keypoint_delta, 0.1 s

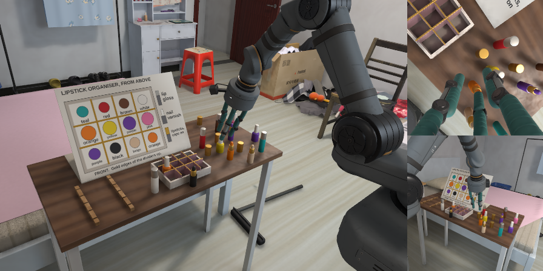R 105 491 917, -21 95 23, -64 -31 70, 36. Base. Camera 1375, 3 48 87, 100 -6 0

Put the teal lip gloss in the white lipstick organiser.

R548502527499500499497500497 B500500500
